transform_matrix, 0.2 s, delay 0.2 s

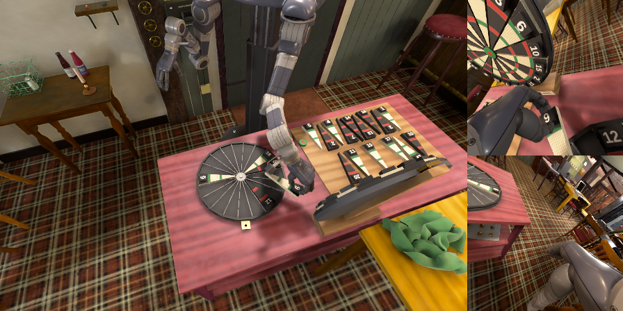R 335 -267 184, 0 0 -100, 100 0 0, 96, tips 15 -12 123, 21 106 124, 4 106 125, -13 107 122, -28 104 102. L 534 462 97, 0 1 -100, -9 -100 -1, 20, tips 15 -29 124, 24 -64 125, 7 -64 125, -10 -43 56, -22 -42 51. Base. Camera 994 475 887, -49 -31 -82, -50 86 -3
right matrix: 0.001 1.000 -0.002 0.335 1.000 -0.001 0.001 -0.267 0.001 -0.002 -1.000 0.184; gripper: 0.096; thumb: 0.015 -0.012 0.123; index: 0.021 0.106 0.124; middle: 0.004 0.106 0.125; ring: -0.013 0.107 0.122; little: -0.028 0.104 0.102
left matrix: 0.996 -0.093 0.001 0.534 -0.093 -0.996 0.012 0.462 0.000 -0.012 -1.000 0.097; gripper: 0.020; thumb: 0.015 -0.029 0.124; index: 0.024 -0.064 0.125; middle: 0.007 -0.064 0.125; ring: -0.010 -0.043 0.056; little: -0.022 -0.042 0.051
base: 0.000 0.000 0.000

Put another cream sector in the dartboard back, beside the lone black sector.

right matrix: 0.001 1.000 -0.001 0.335 1.000 -0.001 0.001 -0.267 0.001 -0.001 -1.000 0.184
left matrix: 0.999 -0.033 0.000 0.561 -0.033 -0.999 0.043 0.438 -0.001 -0.043 -0.999 0.082; gripper: 0.006; thumb: 0.017 -0.052 0.116; index: 0.022 -0.054 0.122; middle: 0.006 -0.052 0.120; little: -0.021 -0.041 0.051
